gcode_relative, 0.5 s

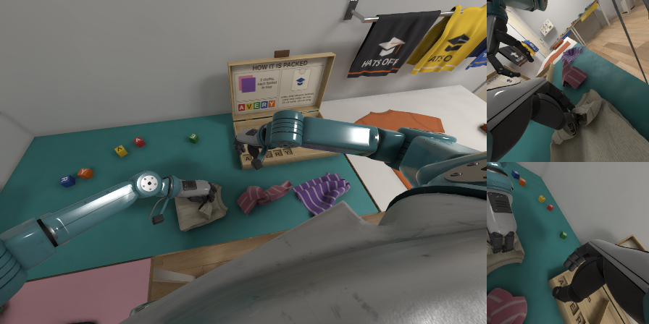R 416 -198 943, 1 0 -100, 97 24 1, 47, tips 15 16 124, 21 78 125, 4 77 125. L 392 -31 819, -2 -17 -99, 11 98 -17, 0, tips 16 -42 123, 22 -56 125, 4 -53 124. Base. Head -26 56. Camera 109 -32 1424, 50 -25 -83, -44 -90 0

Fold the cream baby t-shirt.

T1 G91 G1 X0.0 Y0.0 Z0.0 A0.0 B0.0 C0.0 S46.8
T2 G91 G1 X0.1 Y2.9 Z-1.3
